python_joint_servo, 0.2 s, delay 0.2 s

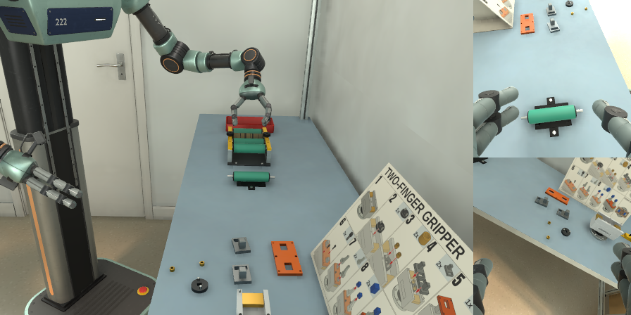R joints -50 67 117 32 1 74, 387 -327 1003, 71 42 -56, 68 -60 41, 126, tips 0 -75 146, 12 74 147, -12 74 147. L joints 9 33 88 72 -80 15, 525 288 1018, 28 -62 -73, -94 -32 -9, 80, tips 0 53 146, 12 -44 145, -12 -44 145. Torso joints 884. Base. Camera 989 -798 1406, -39 83 -41, 90 44 3
right.servo_j([-0.871, 1.176, 2.040, 0.557, 0.015, 1.300])
right.gripper.move(0.126)
right.move_thumb(0.000, -0.075, 0.146)
right.move_index(0.012, 0.074, 0.147)
right.move_middle(-0.012, 0.074, 0.147)
left.servo_j([0.159, 0.576, 1.542, 1.258, -1.401, 0.258])
left.gripper.move(0.080)
left.move_thumb(0.000, 0.053, 0.146)
left.move_index(0.012, -0.044, 0.145)
left.move_middle(-0.012, -0.044, 0.145)
torso.move(0.884)
base.move(0.000, 0.000, 0.000)

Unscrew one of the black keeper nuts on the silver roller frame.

right.servo_j([-0.871, 1.176, 2.041, 0.560, 0.013, 1.297])
left.servo_j([0.051, 0.686, 1.640, 1.166, -1.410, -0.109])
left.gripper.move(0.051)
left.move_thumb(0.000, 0.039, 0.138)
left.move_index(0.012, -0.028, 0.130)
left.move_middle(-0.012, -0.028, 0.130)
